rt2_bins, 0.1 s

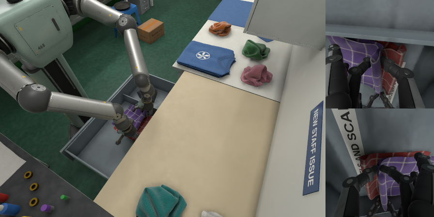R 569 -79 675, -13 19 -97, -99 -5 12, 0, tips 0 -11 144, 23 78 145, 0 7 145, -23 77 145. L 565 80 681, -16 -5 -99, 99 -3 -16, 0, tips 0 8 146, 23 -87 141, 0 -9 148, -23 -78 145. Base. Camera 1000 -386 1592, -32 49 -81, 87 49 -4

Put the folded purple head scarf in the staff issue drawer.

0 128 128 128 128 128 128 255 128 128 128 128 129 128 128 129 129 128 129 128 128 128 128 128 128 128 255 128 128 128 128 128 128 128 127 129 128 128 128 128 128 128
